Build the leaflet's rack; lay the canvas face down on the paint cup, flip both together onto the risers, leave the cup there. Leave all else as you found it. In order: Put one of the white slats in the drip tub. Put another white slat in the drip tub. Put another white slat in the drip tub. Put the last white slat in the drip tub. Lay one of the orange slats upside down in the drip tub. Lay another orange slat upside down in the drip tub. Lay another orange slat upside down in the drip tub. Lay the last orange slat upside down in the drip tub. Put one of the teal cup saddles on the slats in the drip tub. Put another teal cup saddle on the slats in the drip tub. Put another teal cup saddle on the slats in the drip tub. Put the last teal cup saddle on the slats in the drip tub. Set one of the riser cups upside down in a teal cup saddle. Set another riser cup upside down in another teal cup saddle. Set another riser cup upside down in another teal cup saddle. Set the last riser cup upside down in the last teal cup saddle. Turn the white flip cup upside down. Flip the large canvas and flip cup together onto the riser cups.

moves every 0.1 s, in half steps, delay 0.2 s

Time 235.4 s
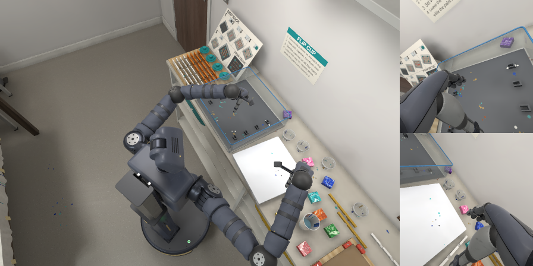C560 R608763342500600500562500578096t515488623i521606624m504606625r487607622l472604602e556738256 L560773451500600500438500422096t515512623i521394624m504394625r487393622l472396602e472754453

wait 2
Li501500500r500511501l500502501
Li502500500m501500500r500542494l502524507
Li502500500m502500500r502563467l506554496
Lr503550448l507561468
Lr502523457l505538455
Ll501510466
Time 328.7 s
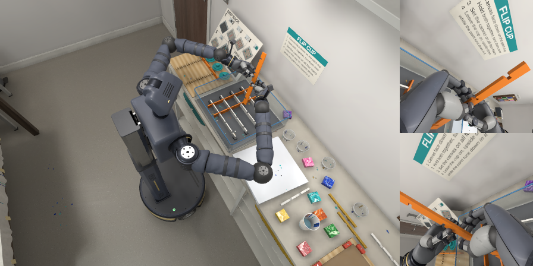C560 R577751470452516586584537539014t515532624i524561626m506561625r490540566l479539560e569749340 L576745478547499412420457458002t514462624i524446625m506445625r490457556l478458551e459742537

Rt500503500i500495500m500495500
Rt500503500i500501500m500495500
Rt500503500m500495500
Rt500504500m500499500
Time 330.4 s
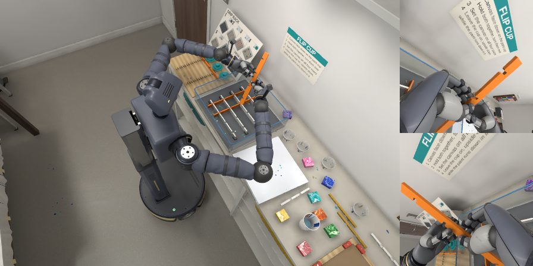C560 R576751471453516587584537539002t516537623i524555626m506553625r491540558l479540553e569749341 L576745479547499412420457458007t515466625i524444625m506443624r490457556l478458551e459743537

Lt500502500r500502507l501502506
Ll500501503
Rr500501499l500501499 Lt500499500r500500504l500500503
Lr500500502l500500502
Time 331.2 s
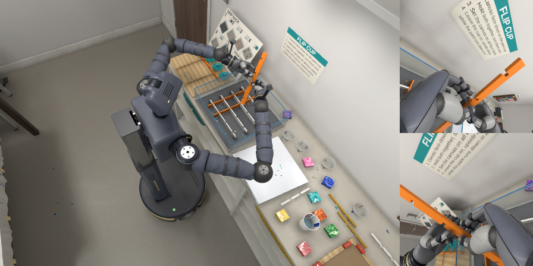C560 R576751471453516587584537539002t516537623i524555625m506553625r490542556l478542551e569749341 L576745479547500412420457458018t515470624i524437625m506437625r490460565l478460558e459743537

R500500500 L477506538513500501500t500497500i500503500m500502500r500500501l501500501
R500502500499496495500 L471512544524502503500t500497500i500501500r500500499
R499506497499490490500 L468516546534504506500t501494498i500503499m500503499r500500498l500500498
R499512495498480480500 L466518545539504505500t500499500i500501500m500501500r500501500l500501500
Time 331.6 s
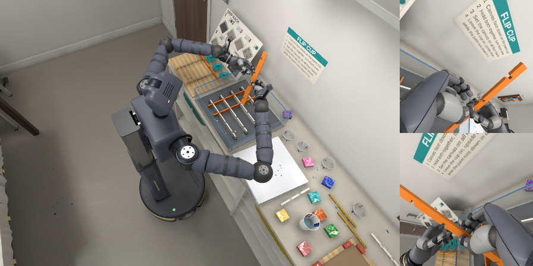C560 R576751471452516586584537539002t516537623i524555625m506553625r490542556l478542551e569749341 L572746485547507412420460455013t515467624i523439625m506438625r490460566l479461559e454745539

R500516493496472472500 L466518545544504505500t500502501r500500501l500500501
R499518495496466467500 L464522544543504507500i500499501m500499501
R498520496497464463500 L464522544543504507500e471480501
R499522495498464461500 L466522545543504507500
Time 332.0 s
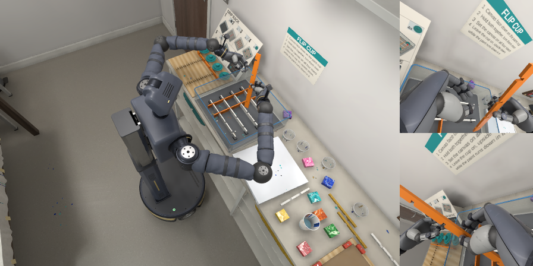C560 R576754469442527577581524553002t516537623i524555625m506553625r490542556l478542551e569752341 L564752496543535417421471446012t515466624i523440625m506440625r490460566l479461560e447743540

R497522493496462460500 L465520542543504507500
R497522493496462460500 L466522540543504507500
R496522495496462460500e504508528 L465522542543504507500
R495520497496462460500e504500528 L465524542543504507500
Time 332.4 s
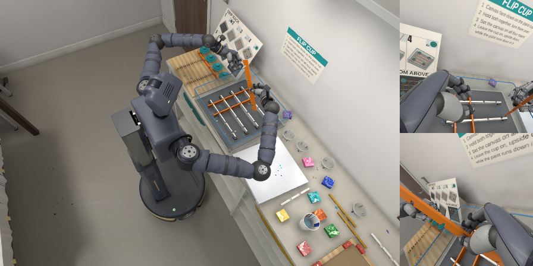C560 R575760467434548558567504574002t516537623i524555625m506553625r490542556l478542551e570758346 L556758506538562432420486442013t515467625i523439625m506439625r490460566l479461560e441740541

R493520496496462460500 L466522540544504505500
R494522494496462460500 L466522540543504507500
R494522494497464463500 L466522540543504507500
R493522496497464463500i499494497m500496498r500501500 L466524538543504507500e475496499
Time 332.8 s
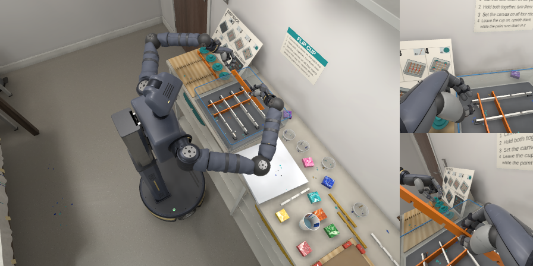C560 R574766466437569537542490590002t515537623i524555625m506553625r490542556l478542551e571759352 L549764516533583455419501442013t515467625i523439625m506439625r490460566l479461560e435739541

R491522495496462460500 L465526539543504507500e472500500
R492522493496462460500 L466526540543504507500e472504500
R491522492495462462500 L465528542541504506500e473504498
R491522492495464462500 L464528544538504507500e468512499
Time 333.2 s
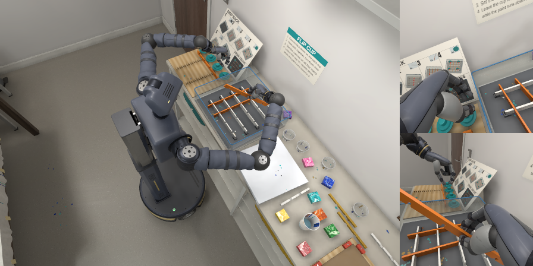C560 R573771464452586519510485598002t515537623i524554625m507554625r490543556l478542551e571758359 L541770527528595483417515447013t515467625i523439625m506439625r490460566l479461560e429739541

R490522494498464461500 L464534548532502505500e466518498
R490524494497462463500 L463544557522502502500
R490526494494464464500 L463548566513502501500
R491532495496470467500 L460554574
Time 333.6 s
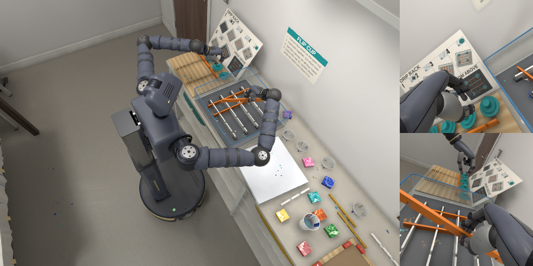C560 R572777461476597506478489597002t515537623i524554624m507554625r490543556l478542551e571756363 L533777538524597508415525454013t515467625i523439625m506439625r490460566l479461560e422742540

R494540494498474473500 L459558576
R497552493499484483500e499514497 L461558572
R498562496500492493500e499522495 L466558564
R499564497e498528492 L477556547
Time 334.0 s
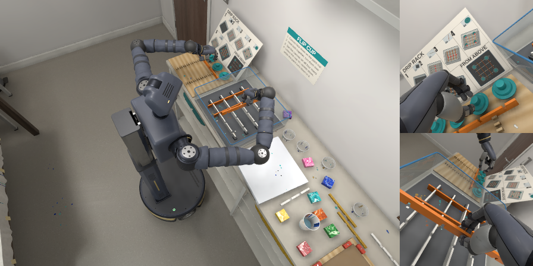C560 R571785460498600500456499590002t515537623i524554624m507554625r490543556l478542551e571757365 L524789554523597512414526456013t515467625i523439625m506439625r490460566l479461560e412748538

R498560499e499524495 L485550528
R500542500500500500500e498520496 L494536513
R500524500 L499520502
R500510500 L499508497
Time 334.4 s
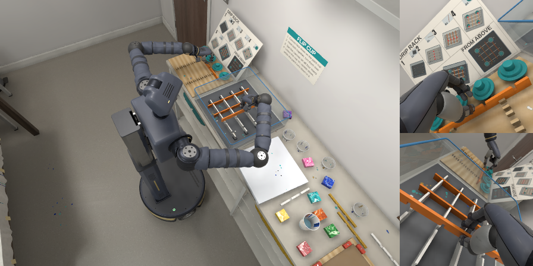C560 R571799460500600500454500589002t515537623i524554624m507554625r490543556l478542551e571762363 L519801564523597512414526456013t515467625i523439625m506439625r490460566l479461560e407751537

hold
hold
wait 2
L501500498
R498498499
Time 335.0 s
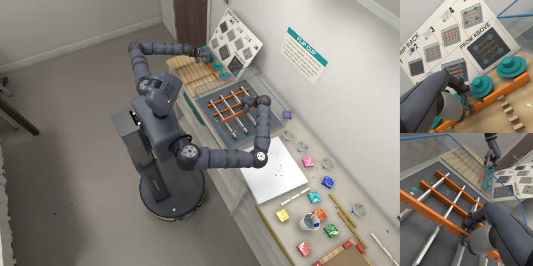C560 R571801460500600500454500589002t515537623i524554624m507554625r490543556l478542551e571764363 L519803564523597512414526456013t515467625i523439625m506439625r490460566l479461560e408751537

hold
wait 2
R500504500 L500504500
R500510500500502500500 L500512500
R499516502 L502522501
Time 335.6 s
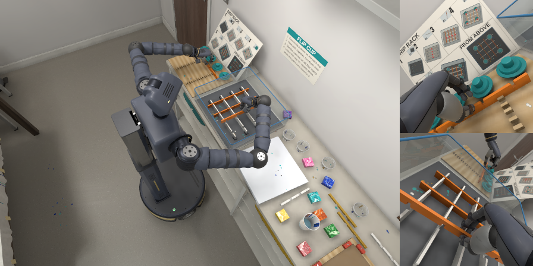C560 R571801460500600500454500589002t515537623i524554624m507554625r490543556l478542551e571764363 L519803563523597512414526456013t515467625i523439625m506439625r490460566l479461560e408751537

R499518502t502509498i498496499m499495498 L502526501
R499516502501500498500 L499526502
R500512500 L499522502t500494500i500504500m500505500
R499514497 L500514500i500505500
